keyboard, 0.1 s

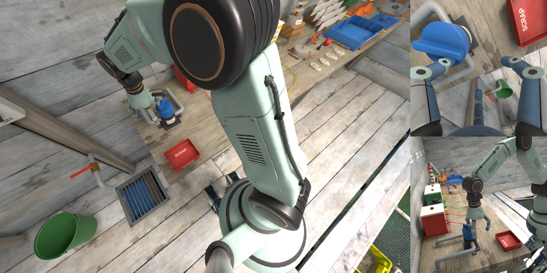R -235 491 360, 1 100 1, -39 1 -92, 92, tips 0 -56 147, 46 27 147, -46 26 147. Base. Camera 644, 0 89 46, 100 0 0

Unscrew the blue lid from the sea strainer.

> d8 r2 e1 x3 thumb 0 1 -1
